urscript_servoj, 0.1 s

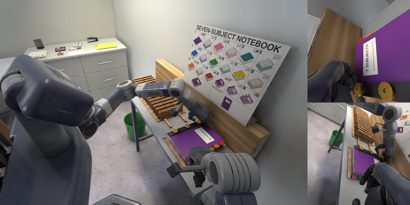R joints 53 84 -43 113 104 -99 1, 368 -147 115, 0 0 -100, 46 89 0, 19, tips 17 24 106, 17 70 108, 6 44 74, -10 41 66, -21 39 60. L joints 30 90 -72 83 75 -69 -13, 598 74 46, 29 19 -94, -52 85 1, 18, tips 17 -23 107, 17 -70 108, 6 -43 73, -10 -40 64, -21 -39 58. Torso joints 338. Base. Camera 133 -320 594, 37 71 -60, 88 -47 -1
servoj([0.9199, 1.4682, -0.7458, 1.9652, 1.8224, -1.7206, 0.0109]) # right
rq_move(206) # right
set_thumb([0.017, 0.024, 0.106]) # right
set_index([0.017, 0.070, 0.108]) # right
set_middle([0.006, 0.044, 0.074]) # right
set_ring([-0.010, 0.041, 0.066]) # right
set_little([-0.021, 0.039, 0.060]) # right
servoj([0.5262, 1.5744, -1.2498, 1.4443, 1.3068, -1.2085, -0.2276]) # left
rq_move(206) # left
set_thumb([0.017, -0.023, 0.107]) # left
set_index([0.017, -0.070, 0.108]) # left
set_middle([0.006, -0.043, 0.073]) # left
set_ring([-0.010, -0.040, 0.064]) # left
set_little([-0.021, -0.039, 0.058]) # left
set_torso([0.338])
set_base([0.000, 0.000, 0.0000])

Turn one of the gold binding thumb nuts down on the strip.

servoj([0.9204, 1.4694, -0.7455, 1.9649, 1.8233, -1.7204, 0.0107]) # right
set_index([0.017, 0.071, 0.108]) # right
servoj([0.4408, 1.5991, -1.2765, 1.4819, 1.0489, -1.3640, 0.2685]) # left
rq_move(207) # left
set_index([0.017, -0.071, 0.108]) # left
set_ring([-0.010, -0.040, 0.066]) # left
set_little([-0.021, -0.039, 0.059]) # left
set_base([0.000, 0.000, 0.0001])
